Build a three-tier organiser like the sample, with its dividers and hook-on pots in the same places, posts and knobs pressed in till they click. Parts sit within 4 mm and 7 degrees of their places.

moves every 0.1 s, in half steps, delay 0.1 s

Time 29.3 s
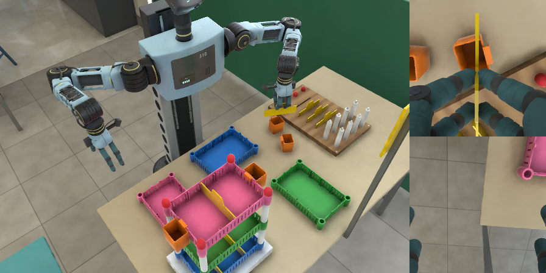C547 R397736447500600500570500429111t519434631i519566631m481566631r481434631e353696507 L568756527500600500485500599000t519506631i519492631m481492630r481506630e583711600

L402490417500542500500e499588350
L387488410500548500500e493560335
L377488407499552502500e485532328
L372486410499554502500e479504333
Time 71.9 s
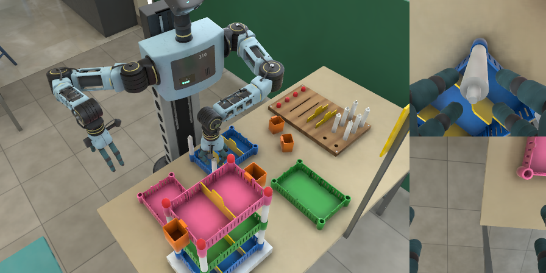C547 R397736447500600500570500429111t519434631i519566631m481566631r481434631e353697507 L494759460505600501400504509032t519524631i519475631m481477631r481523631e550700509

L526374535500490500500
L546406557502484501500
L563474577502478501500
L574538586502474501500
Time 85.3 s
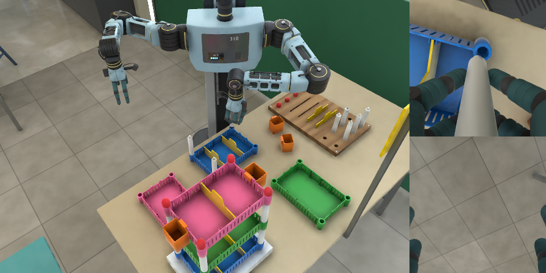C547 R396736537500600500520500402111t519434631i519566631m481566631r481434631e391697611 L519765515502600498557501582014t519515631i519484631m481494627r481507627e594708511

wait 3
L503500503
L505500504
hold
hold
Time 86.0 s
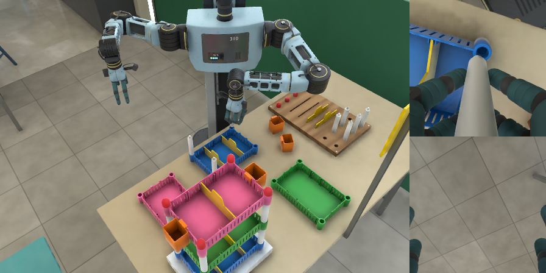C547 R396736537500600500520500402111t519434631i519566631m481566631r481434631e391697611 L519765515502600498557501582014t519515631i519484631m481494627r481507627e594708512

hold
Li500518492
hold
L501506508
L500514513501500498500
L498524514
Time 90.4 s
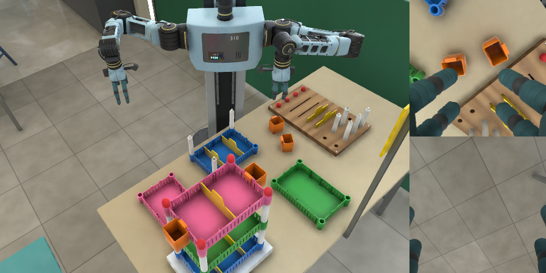C547 R396736537500600500520500402111t519434631i519566631m481566631r481434631e392696611 L564727514502600500505500600036t519526631i519474631m481475631r481526631e628691540

L658520505501442498500
L658520508501442498500
L657520512500444497500
L657520515500444497500
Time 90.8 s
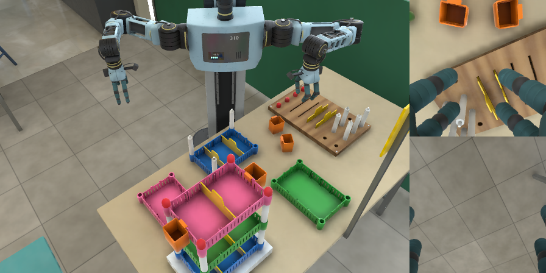C547 R396736537500600500520500402111t519434631i519566631m481566631r481434631e391696611 L590730514501600501471499596036t519526631i519474631m481475631r481526631e637694567

L656518519500444497500e492502606
L658518524500444497500e488506589
L656518527500444497500
L656520529500444497500
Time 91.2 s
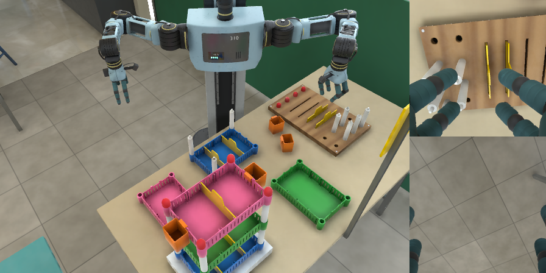C547 R396736537500600500520500402111t519434631i519566631m481566631r481434631e391696611 L614733517501600501445499584036t519526631i519474631m481475631r481526631e636694587

L656520532500444497500
L655520534500444497500
L652524534500444497500
L643532532500448497500e499502504
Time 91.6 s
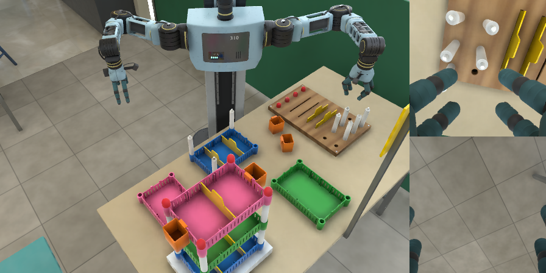C547 R397736537500600500520500402111t519434631i519566631m481566631r481434631e391696611 L644736522500600502418499558036t519526631i519474631m481475631r481526631e634694595

L613554525500460497500
L577570518500472497500
L541572511
L518558507
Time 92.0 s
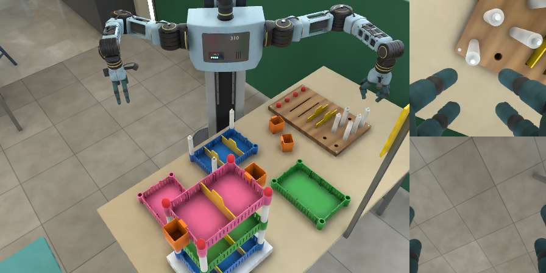C547 R397736537500600500520500402111t519434631i519566631m481566631r481434631e391696611 L662746526499600502407499537036t519526631i519474631m481475631r481526631e634694596

L505534504500498497500
hold
L500504500
hold
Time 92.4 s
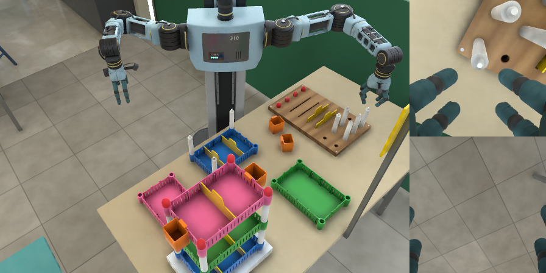C547 R397736537500600500520500402111t519434631i519566631m481566631r481434631e391696611 L663752526501600502407500536036t519526631i519474631m481475631r481526631e634694596

hold
hold
hold
L497498500
hold
hold
L498500499
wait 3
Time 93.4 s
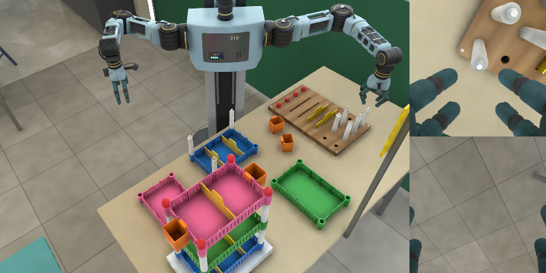C547 R397736537500600500520500402111t519434631i519566631m481566631r481434631e391696611 L663752526501600502407500536036t519526631i519474631m481475631r481526631e634694596

L499522502
L500548500
L500576500
L500590500
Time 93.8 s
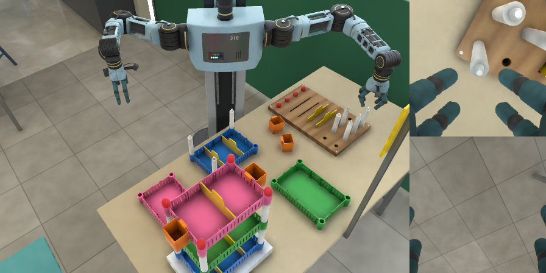C547 R397736537500600500520500402111t519434631i519566631m481566631r481434631e391696611 L663757526501600502407500536036t519526631i519474631m481475631r481526631e634694595

L500594503
L499588502e506510484
L499572502e506512484
L499552502
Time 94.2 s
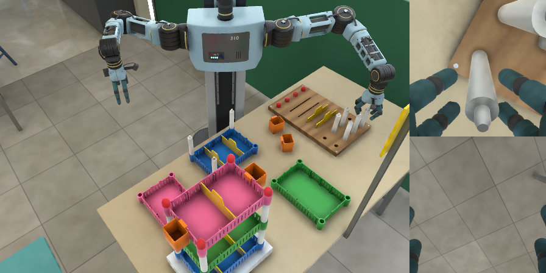C547 R397736537500600500520500402111t519434631i519566631m481566631r481434631e391696611 L663773526500600502407500536036t519526631i519474631m481475631r481526631e635695592

L500528500
hold
hold
hold
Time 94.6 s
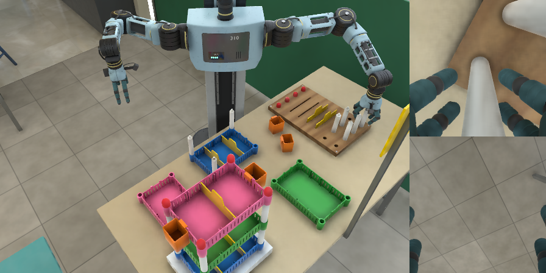C547 R397736537500600500520500402111t519434631i519566631m481566631r481434631e391696611 L663778526501600502407500536036t519526631i519474631m481475631r481526631e635696591

Lt500499500i500501500m500502500r500499500
Lt500488500i500512500m500512500r500488500
Lm500512500
Lt500494500i500506500m500502500r500495500
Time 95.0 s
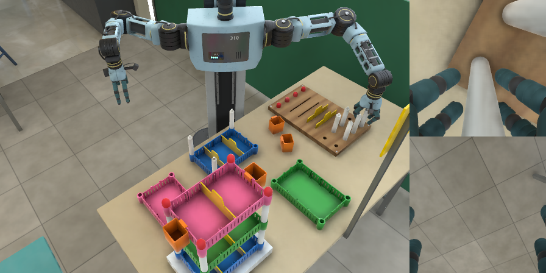C547 R397736537500600500520500402111t519434631i519566631m481566631r481434631e391696611 L663778526501600502407500536030t519523631i519476631m481478631r481523631e635696591

Lt500498498i500504498m500505497r500496498
Lt500494497i500509496m500510496r500492496
Lt500491496i500514494m500515494r500486494
Li500512495r500489496
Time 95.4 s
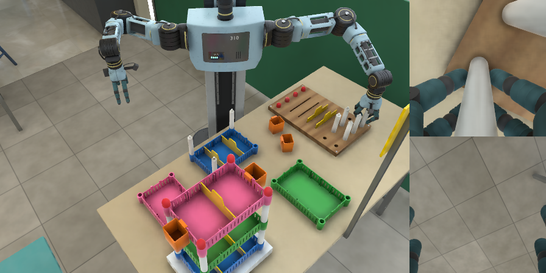C547 R397736537500600500520500402111t519434631i519566631m481566631r481434631e391696611 L663778526501600502407500536015t519517630i519485630m481489629r481512629e635696591

Lt500490497i500513495m500508497r500492497
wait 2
L499496502
L499476502
L500448500
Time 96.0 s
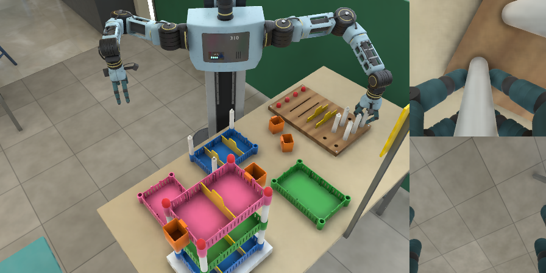C547 R397736537500600500520500402111t519434631i519566631m481566631r481434631e391696611 L663778526501600502407500536014t519516630i519485630m481494627r481507627e635696591

L498408499
L494378498500502500500
L480360496502506501500e493494520
L461360491502514501500e497498510
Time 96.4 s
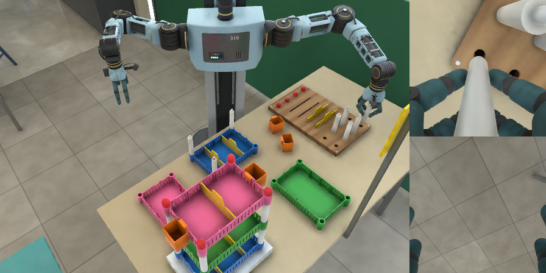C547 R397736537500600500520500402111t519434631i519566631m481566631r481434631e391696611 L663765526501600501407500536014t519515630i519485630m481494627r481507627e634694594

L430376480502526501500e500502500
L401402469501538498500
L376440461501546498500
L360472458502552501500
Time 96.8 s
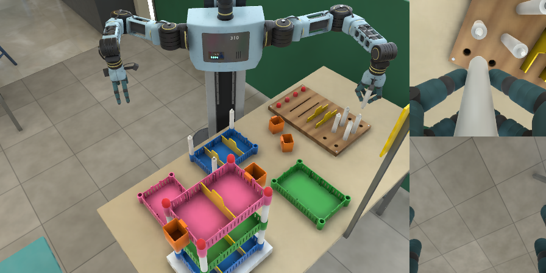C547 R397736537500600500520500402111t519434631i519566631m481566631r481434631e391696611 L653743523501600501412501548014t519515630i519485630m481494627r481507627e634694596

L353498457502554501500
L350512455500556503500
L350518455500556503500
L350520455500556503500
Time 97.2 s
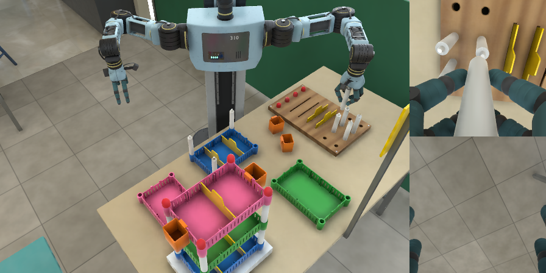C547 R397736537500600500520500402111t519434631i519566631m481566631r481434631e391696611 L629740515503600501431501573014t519515630i519485630m481494627r481507627e635694590

L349522456500556503500
L349522456500556503500
L349520456500554503500
L349520456499554502500
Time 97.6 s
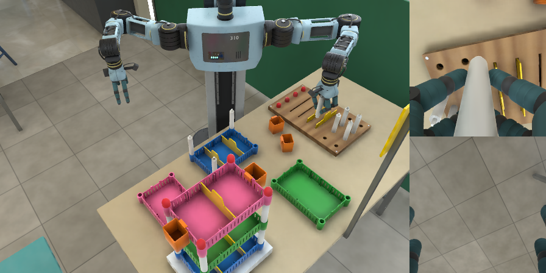C547 R397736537500600500520500402111t519434631i519566631m481566631r481434631e391696611 L603744507503600501459501591014t519515630i519485630m481494627r481507627e637694574

L349520456497556503500e471516361
L350520457499556504500e456514360
L350520457500556503500e440514360
L350522457499556502500e426516364
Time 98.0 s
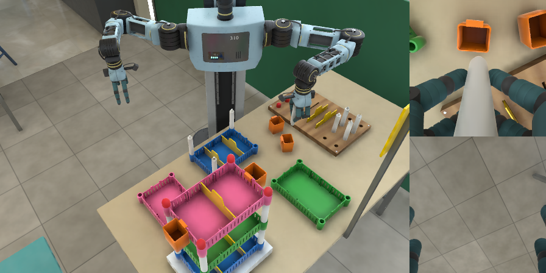C547 R397736537500600500520500402111t519434631i519566631m481566631r481434631e391696611 L581747500503600500486501599014t519515630i519485630m481494627r481507627e633697550

L352526459499554502500e416516374
Re498504499 L362534462497552503500
L392552469499540502500
L427570481499528502500
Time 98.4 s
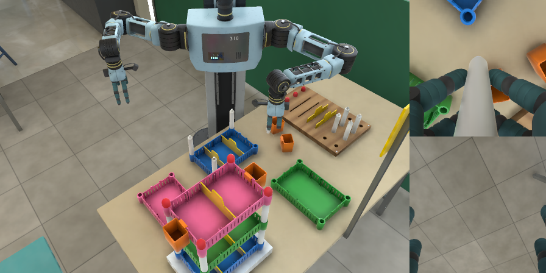C547 R396736536500600500520500402111t519434631i519566631m481566631r481434631e391697611 L552752492503600499522500597014t519515630i519485630m481494627r481507627e619700527

L462572492
L484560500
L496536502
L500518503499502502500
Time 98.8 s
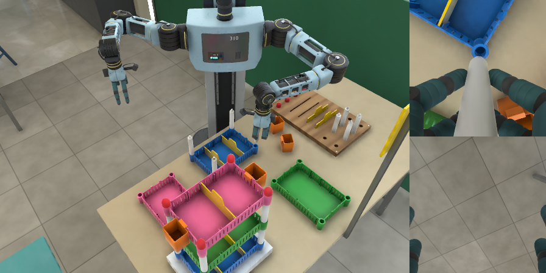C547 R396736537500600500520500402111t519434631i519566631m481566631r481434631e392696611 L543763489502600499534500594014t519515630i519485630m481494627r481507627e611704521

hold
hold
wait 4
L502498504
hold
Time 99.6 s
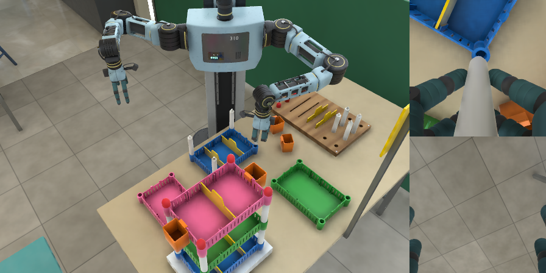C547 R396736537500600500520500402111t519434631i519566631m481566631r481434631e391696611 L543765489502600498535501594014t519515630i519485630m481494627r481507627e611705521

hold
L502500501
hold
L502502501
L502510504
L504520508
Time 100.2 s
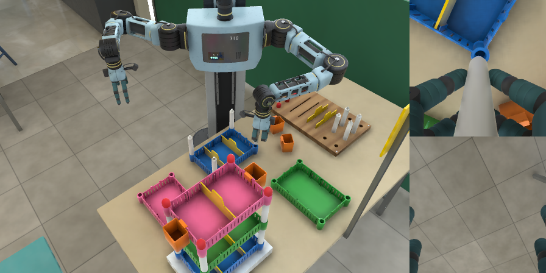C547 R396736537500600500520500402111t519434631i519566631m481566631r481434631e392696611 L543765489502600498535501594014t519515630i519485630m481494627r481507627e612705521

L504526508
L503530505
L502530504
L500532503
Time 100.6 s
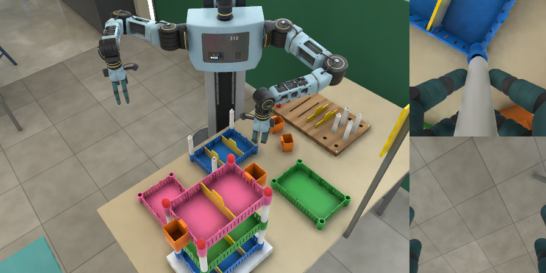C547 R396736537500600500520500402111t519434631i519566631m481566631r481434631e391696611 L543770490502600498535501594014t519515630i519485630m481494627r481507627e612707522

L502530501
L502528501
L502524501
hold
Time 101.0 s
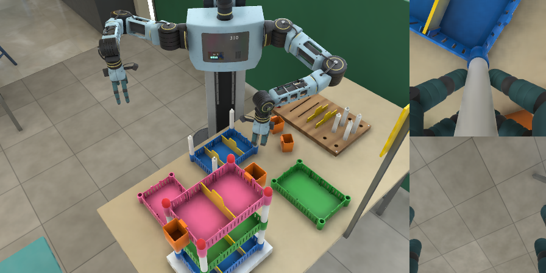C547 R396736537500600500520500402111t519434631i519566631m481566631r481434631e392696611 L543773490501600498535502594014t519515630i519485630m481494627r481507627e611709522

hold
L502514501t500493498i500511497m500504499r500496499
L502506501t500498499i500504499m500501499r500499499
L502502501t500501500i500499500m500499500r500501500
L502498501t500503500i500497500m500497500r500503500
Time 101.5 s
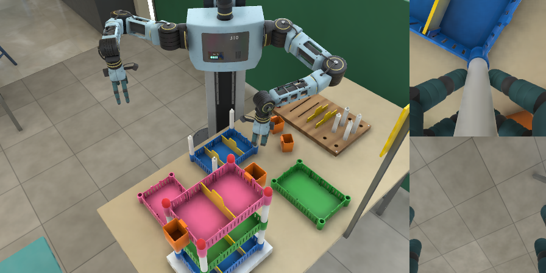C547 R396736537500600500520500402111t519434631i519566631m481566631r481434631e391696611 L543773490501600498535501594015t518515630i519484630m481494627r481507627e612709522

L502494501t500505500i500495500m500495500r500505500
L502488501t500508500i500492500m500488502r500511502
L502468501t500505501i500495501m500487503r500512503
L502444501m500489503r500510503
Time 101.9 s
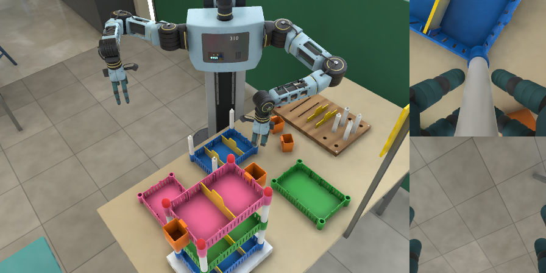C547 R396736536500600500520500402111t519434631i519566631m481566631r481434631e391696611 L543772490501600498535501594025t518521630i519479630m481489628r481513628e612709522

L502408501i500499501m500493502r500506502
L503378503m500496501r500504501
L507358498e505440497
L515352492500504500500m500498500
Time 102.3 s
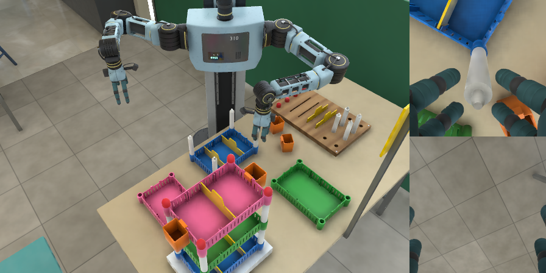C547 R396736537500600500520500402111t519434631i519566631m481566631r481434631e391696611 L543758490501600498535501594031t518524631i519476631m481478631r481522631e612704522

L538364474499510502500
L565388458496516502500
L593440437495522503500
L611490424493526505500
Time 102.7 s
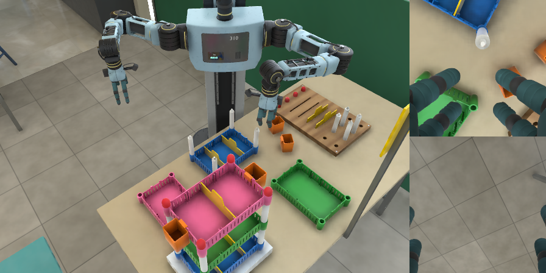C547 R396736537500600500520500402111t519434631i519566631m481566631r481434631e392696611 L548735486501600497539503592031t518524631i519476631m481476631r481523631e614694523

L618534419493530505500
L618556419492530504500
L615568419490528505500
L615572419490528505500e519516524
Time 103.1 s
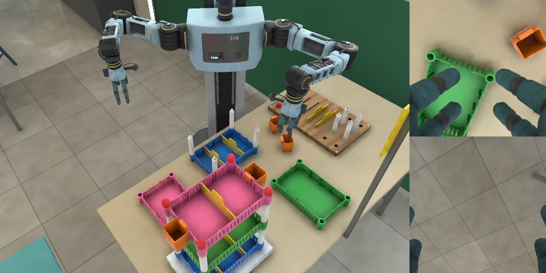C547 R396736537500600500520500402111t519434631i519566631m481566631r481434631e392696611 L567737472496600494554507584031t518524631i519476631m481476631r481524631e621696530

L615572419492528506500
L615574422493528505500
L611578424493526505500
L602584429492524504500
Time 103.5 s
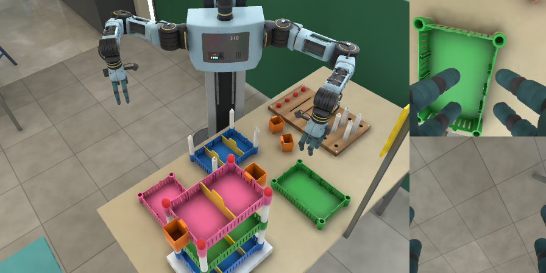C547 R396736537500600500520500402111t519434631i519566631m481566631r481434631e392696612 L586749458490599491567513574031t518524631i519476631m481476631r481524631e623700532

L579590446493520502500
L552592466494514500500
L526580485
L510562495
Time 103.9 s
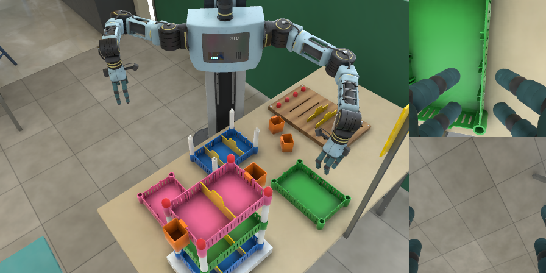C547 R397736536500600500520500402111t519434631i519566631m481566631r481434631e392696612 L600762448487599490574516565031t518524631i519476631m481476631r481524631e619705529

L503536500
L502516501
hold
hold
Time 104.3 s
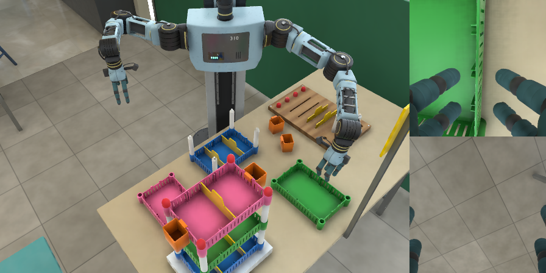C547 R396736537500600500520500402111t519434631i519566631m481566631r481434631e392696612 L602772446487599489576517563031t518524631i519476631m481476631r481524631e618708528

hold
L493514502500502500500t500498500i500503500m500503500r500498500
L485530503t500494499i500509498m500508498r500492498
L486544504t500498499i500503499m500503499r500497499
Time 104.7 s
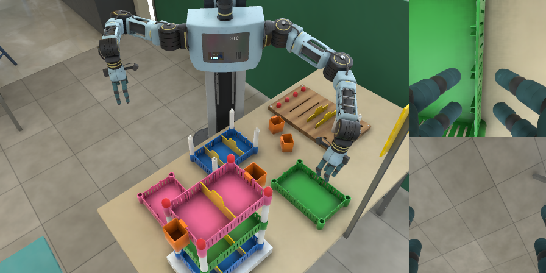C547 R396736537500600500520500402111t519434631i519566631m481566631r481434631e392696612 L602773447487599489576517563028t518523631i519478631m481477631r481523631e618708528

L492548504500502500500t500494498i500509497m500508498r500492498
L499548502t500501501i500498501m500498501r500502501
L499540502
L499526502
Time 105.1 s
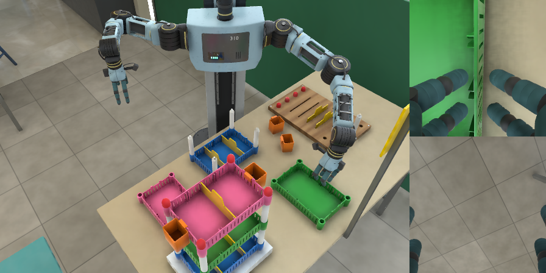C547 R396736537500600500520500402111t519434631i519566631m481566631r481434631e392696612 L600782447487599490577517562020t518519630i519483630m481482630r481518630e616711527

Lr500502501
L502502501
Li500499500
hold
Lt500494500i500505500m500504500r500495500
Li500505500
